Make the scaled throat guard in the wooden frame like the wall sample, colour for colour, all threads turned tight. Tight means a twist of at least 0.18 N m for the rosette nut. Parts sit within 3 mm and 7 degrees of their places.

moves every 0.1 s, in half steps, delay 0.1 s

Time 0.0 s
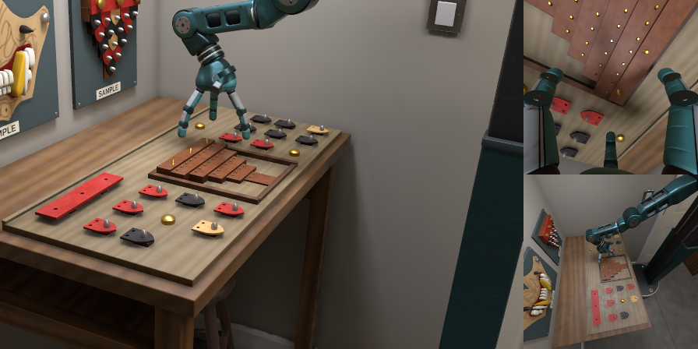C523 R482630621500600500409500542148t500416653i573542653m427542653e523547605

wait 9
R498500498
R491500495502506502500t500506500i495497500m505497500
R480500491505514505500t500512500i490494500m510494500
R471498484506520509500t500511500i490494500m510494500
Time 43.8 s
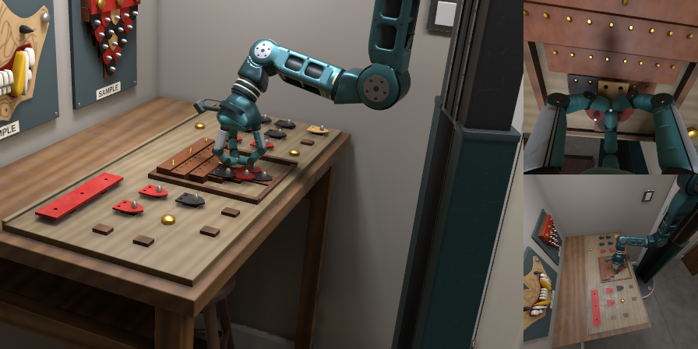C523 R497641591500600500573500568007t500488635i510506635m490506635e568584572

R500510500t500504497i492497495m507497495
R500508500t500501499i497499498m503499498
R500506500t500499500i501500500m499500500
Rt500499500i501501500m499501500
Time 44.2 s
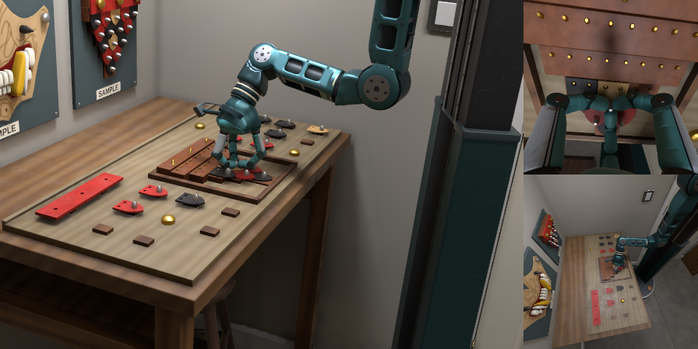C523 R497643591500600500573500568008t500487636i511506636m489506636e568584572

Rt500498500i502501500m498501500
Rt500498500i502501500m498501500
Rt500497500i503502500m497501500
R500498500t500497500
R500488500
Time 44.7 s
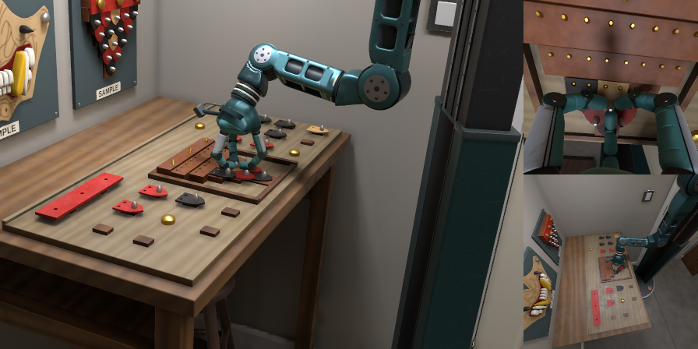C523 R497643591500600500573500568015t500484635i514508635m486508636e568584572

R500474502
R507462517t500500501i500500501
R516458538500502500500t500500501i500500501m499501501
R524468562500504500500
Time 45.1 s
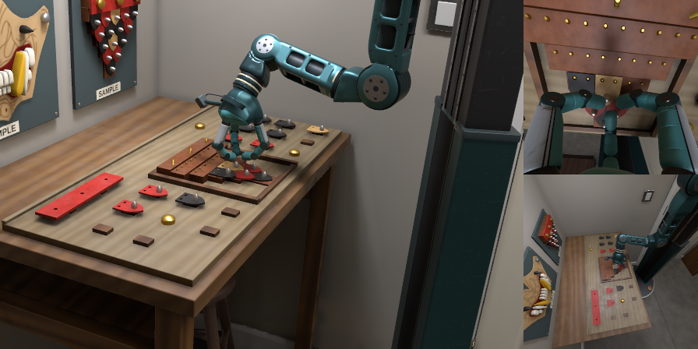C523 R499636595500600500573500568017t500483636i515509636m486508636e568584573

R532480581500504500500
R538490590500504498500
R541498594500504498500
R539500596502504500500
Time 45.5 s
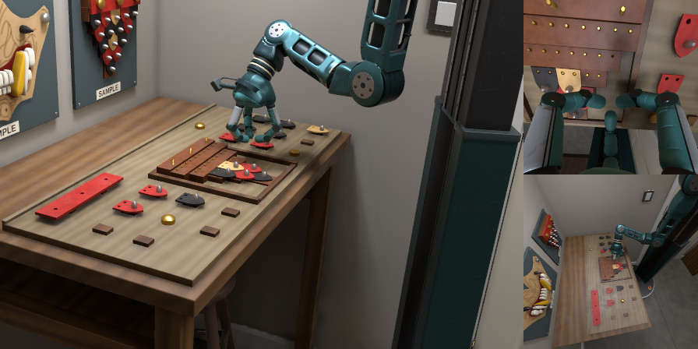C523 R507633614500600499576501566018t500483636i515509636m485509637e564584577

R539500594502504500500
R541500594502504498500
R541500594502504498500
R538502592502506498500
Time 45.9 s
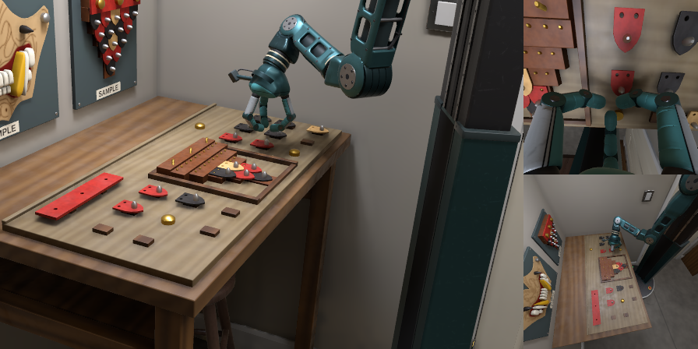C523 R516633634500600500577500563018t500483636i515509636m485509637e559583588

R536504589
R533508577500504500500
R526512562
R518516541
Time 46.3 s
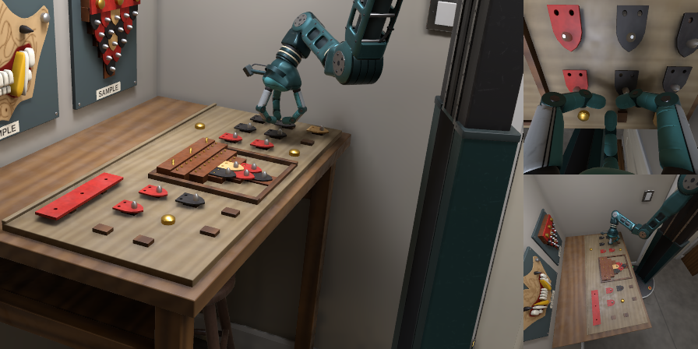C523 R523635651500600499579501561018t500483636i515509636m485509637e558580600

R511518524
R504512509
hold
hold
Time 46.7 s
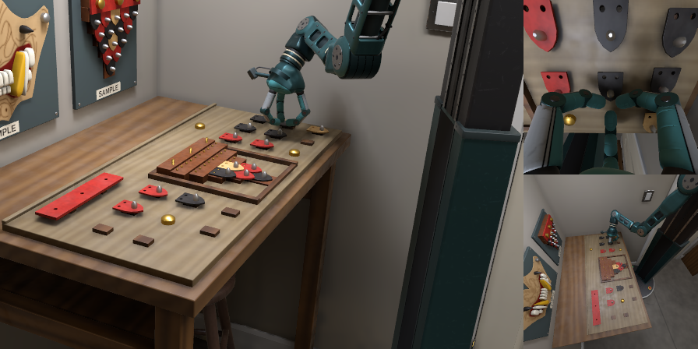C523 R524637655500600499579500561018t500483636i515509636m485509637e558579603

hold
R496512501
R494524503
R494526503
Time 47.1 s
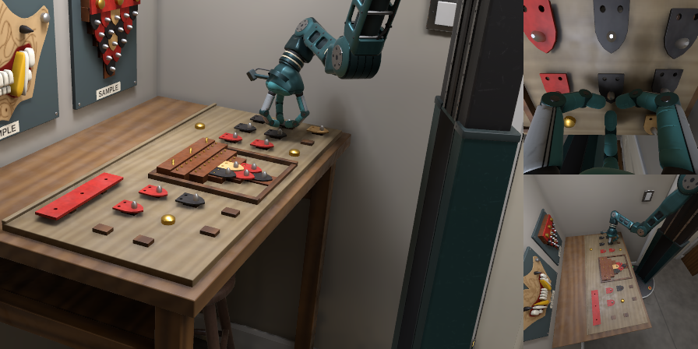C523 R524640655500600499579500561018t500483636i515509636m485509637e557579603

R498524500
R500518500
R502514500
hold
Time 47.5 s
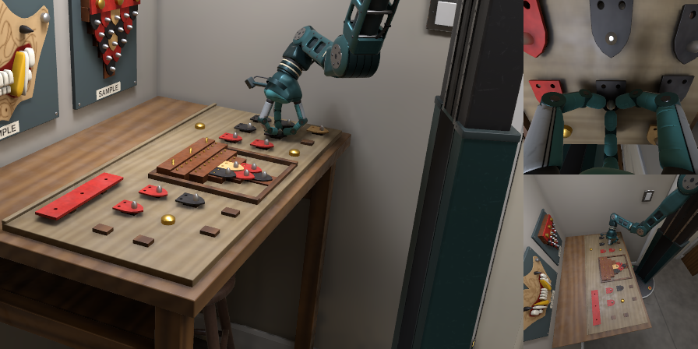C523 R523644655500600500579500561018t500483636i515509636m485509637e557578603

hold
Rt500503500i498499500m502499500
Rt500505500i496498500m504498500
hold
Rt500504500i496498500m504498500
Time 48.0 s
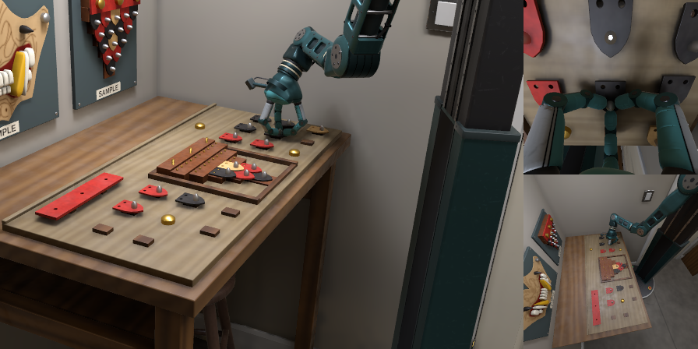C523 R523644655500600500579500561012t500486636i512507636m487507636e557578603

Rt500499500i496498500m504498500
Rt500501499i498499499m502499499
Rt500504497i495497496m505497496
Rt500507495i491495493m508495493
R498500500t500507495i491495492m509495492
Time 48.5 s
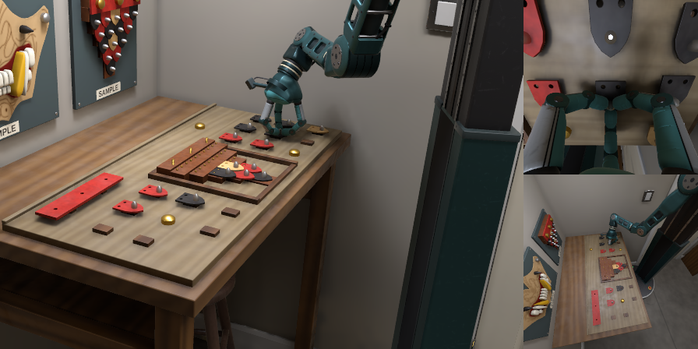C523 R524644655500600500579500561008t500488636i511506636m489506636e557578603

R498488498i491495493m509495493
R499474496
R495460483
R485450466500502500500
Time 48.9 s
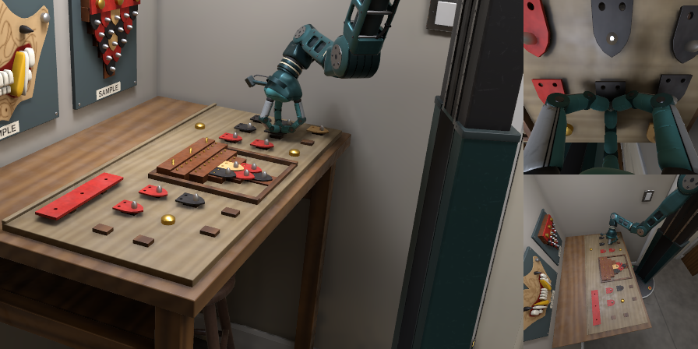C523 R523640654500600500579500561007t500488635i510506635m490506635e558579602

R474456440
R465470417
R460486402
R460496398
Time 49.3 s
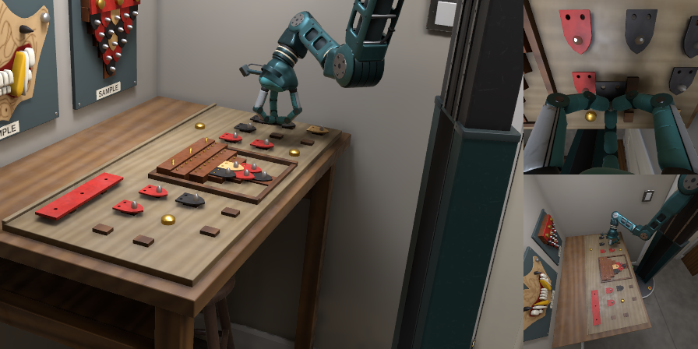C523 R517632640500600500580500560007t500488635i510506635m490506635e559583589

R460500400
R460500402
R460504402
R461508404
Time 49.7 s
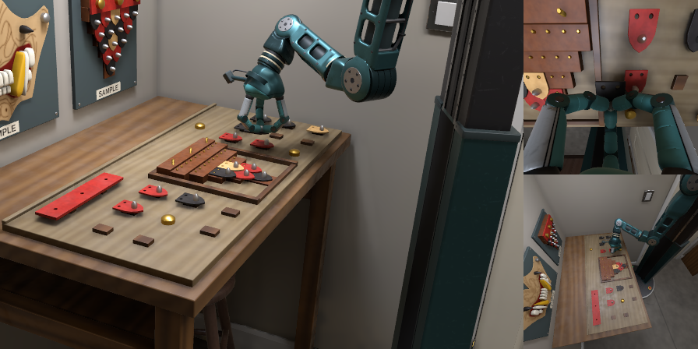C523 R508632618501600500580500560007t500488635i510506635m490506635e564584577

R465520417
R474530438
R487534464
R496530489
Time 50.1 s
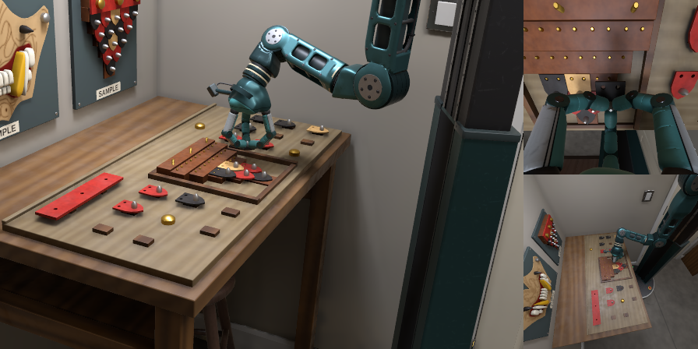C523 R502637601501600500580499560007t500488635i510506635m490506635e568584572

R500520498
hold
hold
hold
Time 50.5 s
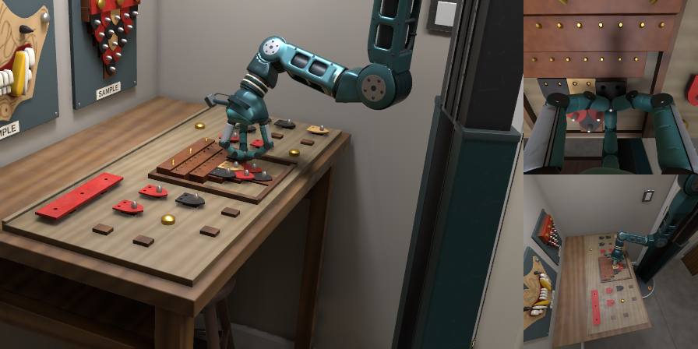C523 R501640601500600500580500560007t500488635i510506635m490506635e568584572

R500504502
R498508502
R498510502
R500510502t500504498i493496495m506496495
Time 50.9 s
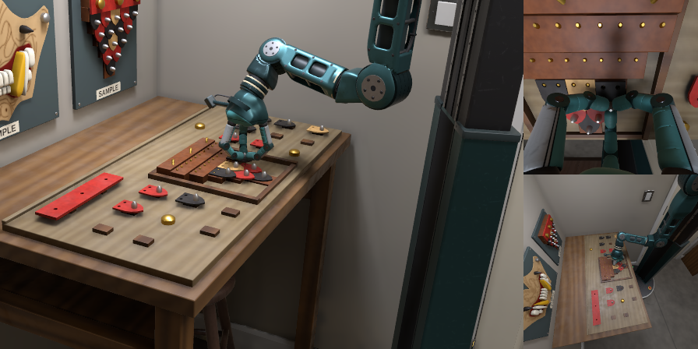C523 R501642601500600500580500560007t500488635i510506635m490506635e568584572

R500508500t500501499i498498498m502498498
R500506500t500499500i501500500m499500500
Rt500499500i501501500
Rt500498500i502501500m498501500
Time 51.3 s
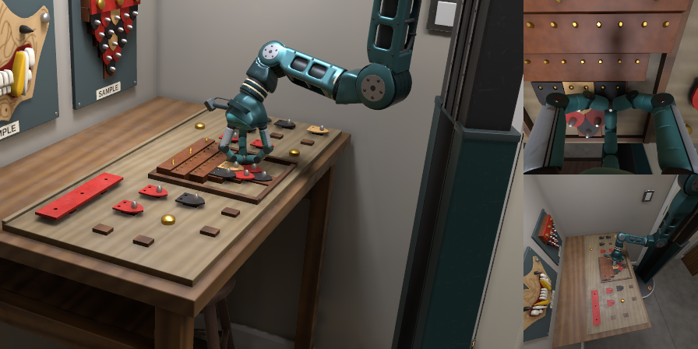C523 R501643601500600500580500560011t500486635i512507635m488507636e568584572

Rt500498500i502501500m498501500
Rt500497500i503502500m497502500
R500498500t500497500
R500488498
R499474496
R489462484t500500501i501500501
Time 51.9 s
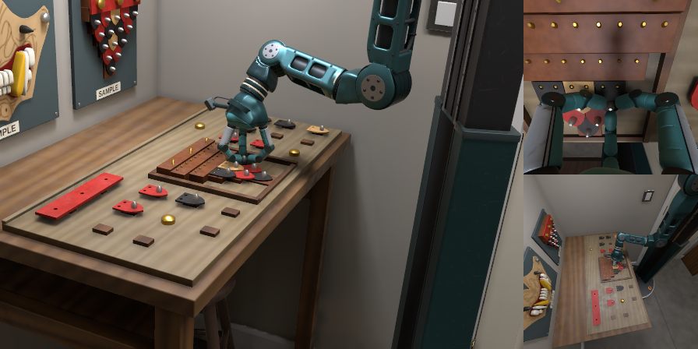C523 R501641601500600500580500560017t500483635i514508635m486508636e568584572

R473458467500498500500t500500501m500500501
R457466445
R443480430
R438490420
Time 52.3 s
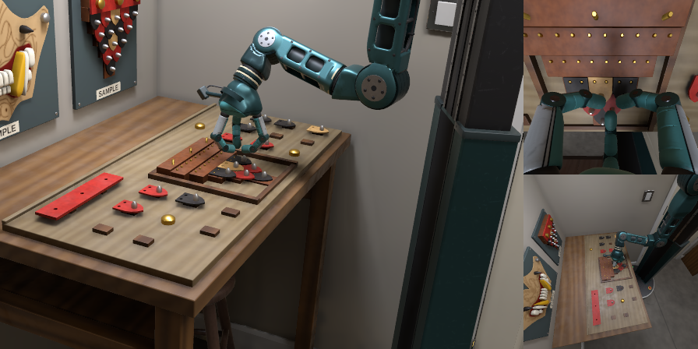C523 R495633592500600500579500561018t500483636i515509636m485509636e566584574

R437498419500498500500
R435500419m499500500
R435500419
R435500419498498500500
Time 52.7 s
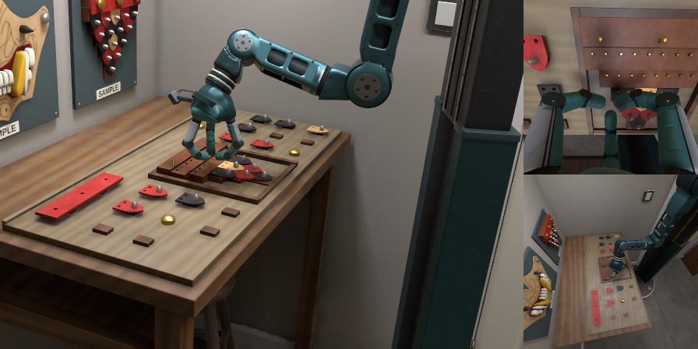C523 R481633574501600501579499562018t500483636i515509636m485509637e557584575

R437500419
R437500419
R435500419498498502500
R435500419
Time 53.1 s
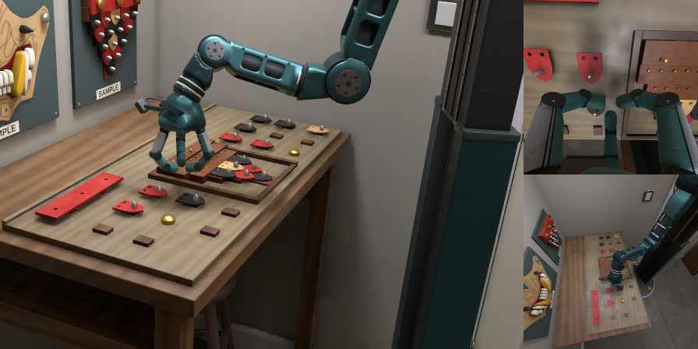C523 R467633557501600500578499562018t500483636i515509636m485509637e543581571

R440502422
R448506433
R457512445
R470516463
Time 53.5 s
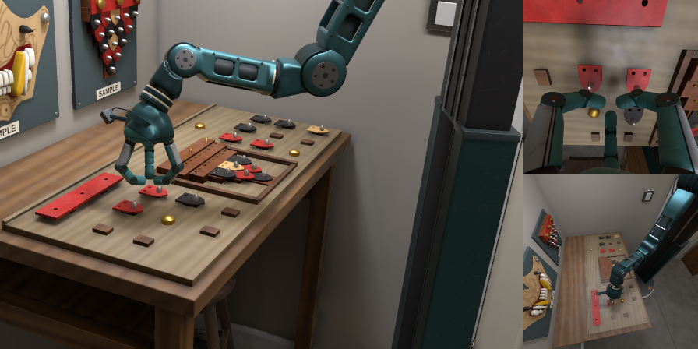C523 R454634541501600500578499563018t500483636i515509636m485509637e531576565

R484518481500498502500
R495510493
hold
hold
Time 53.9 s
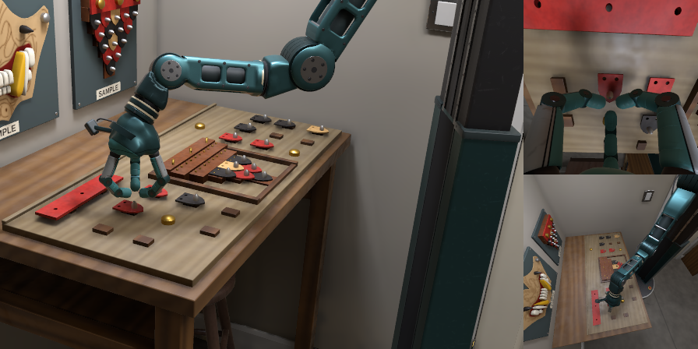C523 R451637537500600500577500564018t500483636i515509636m485509637e528575564

R498514500
R498526498
R498528498
R498524498
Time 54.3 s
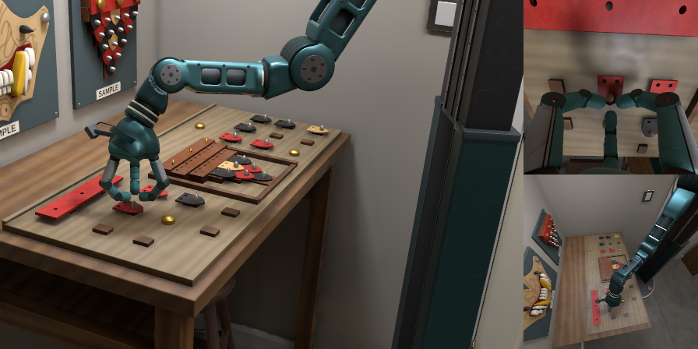C523 R451640537500600500577500564018t500483636i515509636m485509637e528574563

R500518500
R500512500
R500506500
hold
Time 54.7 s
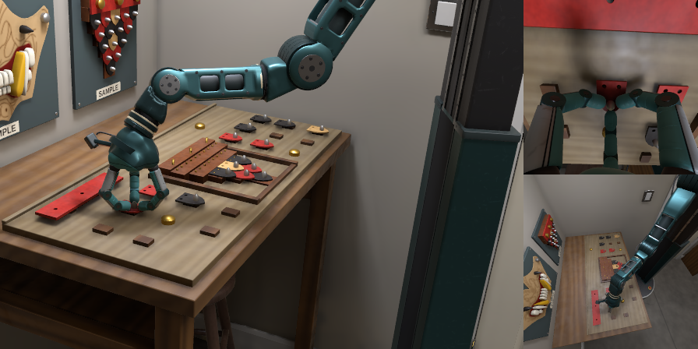C523 R450644536500600500577500564018t500483636i515509636m485509636e527574563

Rt500503500i498499500m502499500
Rt500505500i496498500m504498500
hold
Rt500504500i496498500m504498500
Rt500499500i496498500m504498500
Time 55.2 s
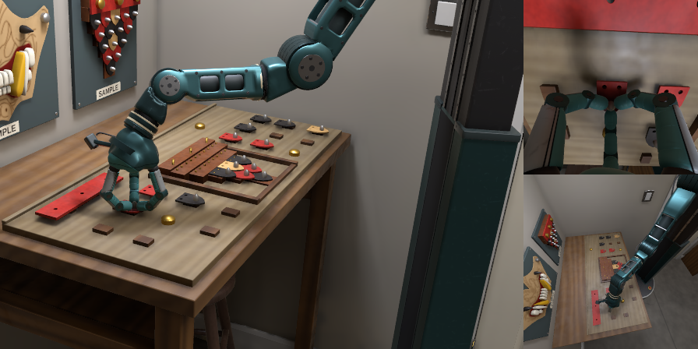C523 R450644536500600500577500564010t500488636i512507636m488507636e527574563

Rt500500499i498499499m502499499
Rt500504497i495497496m505497496
Rt500507495i492495493m508495493
R500500500t500508495i491495492m509495492
R500488500t500506496i491495493m509495493
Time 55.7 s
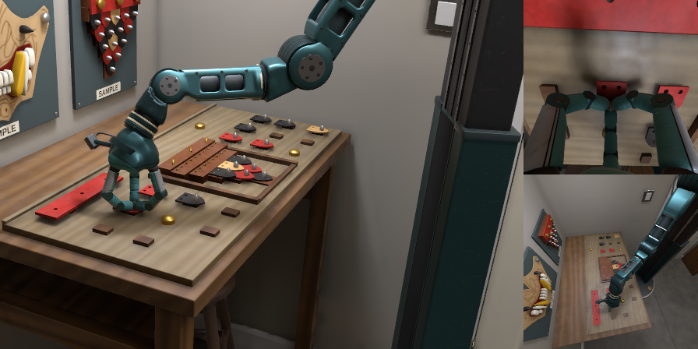C523 R451644536500600500577500564007t500488635i510506636m490506635e527574563

R502476502
R509462513
R519452527
R535456546
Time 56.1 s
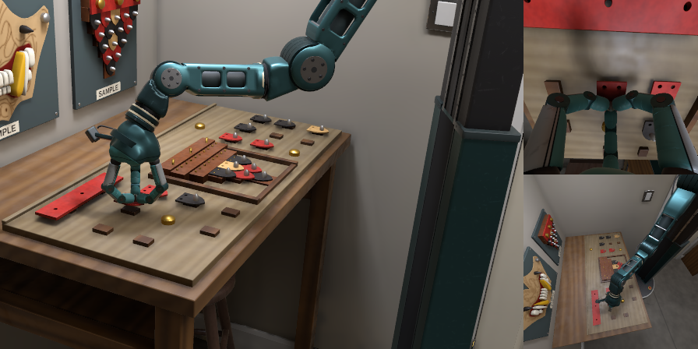C523 R452638538500600500577500564007t500489635i510506635m490506635e531576565

R550468566500500498500
R558484578
R561494584
R563500583
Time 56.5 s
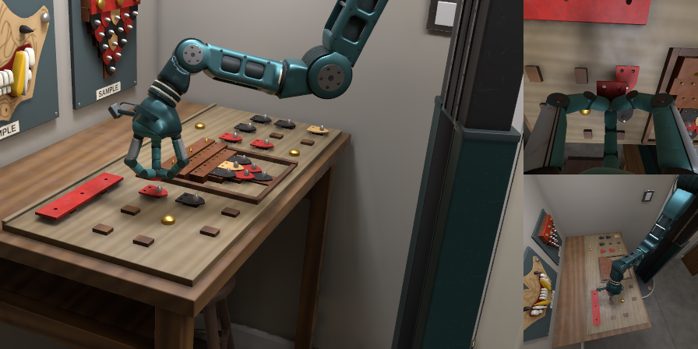C523 R463632553500600500577500564007t500489635i510506635m490506635e544581572

R563502581
R561504582
R558508578
R550516566
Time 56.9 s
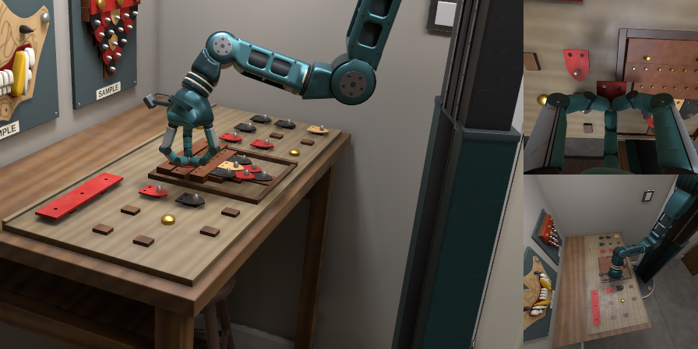C523 R476632571500600499577500564007t500489635i510506635m490506635e556584575

R539524552
R520530531
R506530511
R500518500
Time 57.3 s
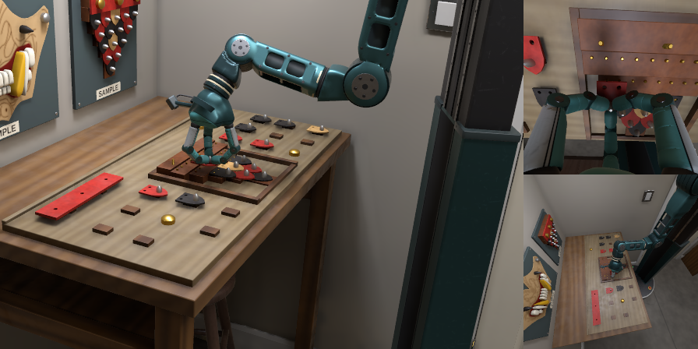C523 R483638580500600500577500564007t500489635i510506635m490506635e560584575

hold
R500500500500498500500
hold
hold
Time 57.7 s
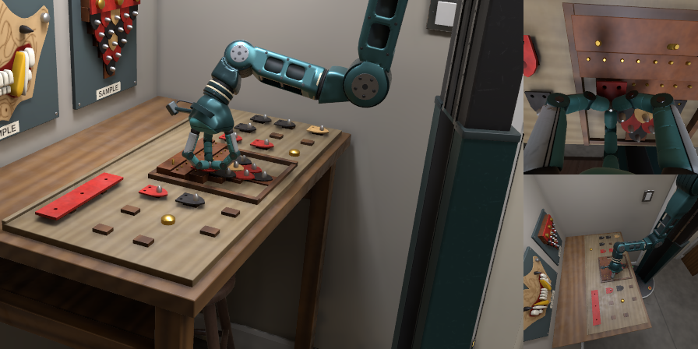C523 R483639580500600500577500564007t500489635i510506635m490506635e560584575

R500504500500504500500
R500508498
R502512498500504500500
R500510500t500504497i494496495m506496495
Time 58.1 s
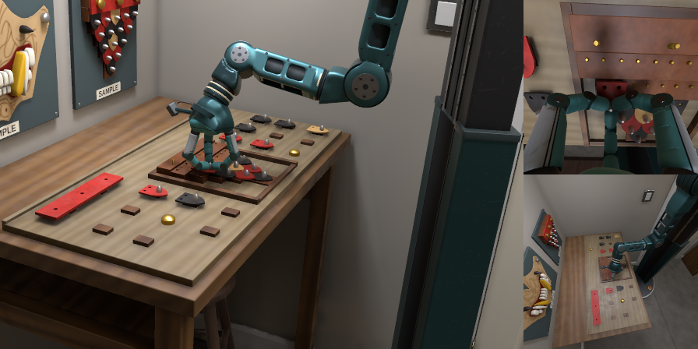C523 R483640580500600500578500563007t500489635i510506635m490506635e561584575

R500508500t500501499i498498498m502498498
R500506500t500499500i501500500m499500500
Rt500499500i501501500
Rt500498500i502501500m498501500
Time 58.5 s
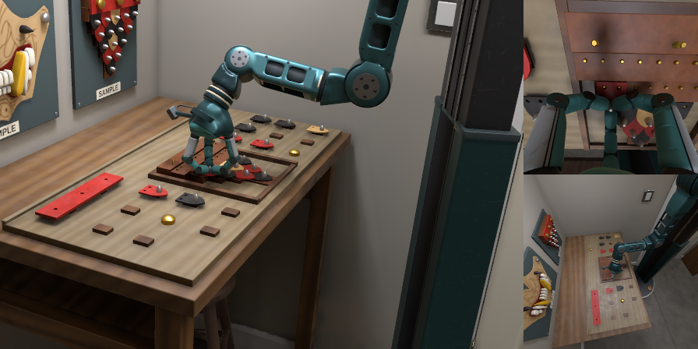C523 R483642580500600500578500562009t500487635i511507635m489507636e561584575

Rt500497500i502501500m498501500
Rt500497500i503502500m497502500
R500498500
R500488500t500498500
R500476498
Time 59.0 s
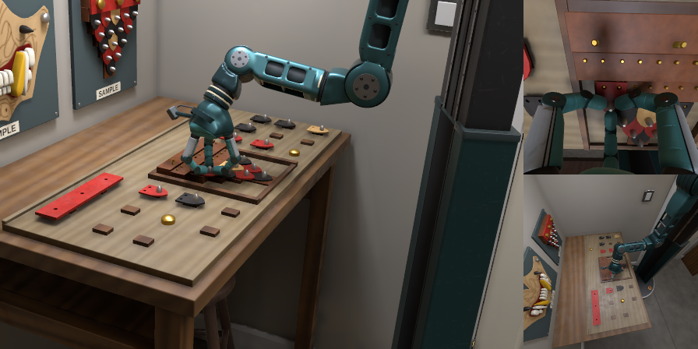C523 R483641580500600500578500562016t500484635i514508635m486508635e561584575

R499468484t500499501i500500501m500500501
R495464466i500500501m500500501
R492470440
R489480421500498500500
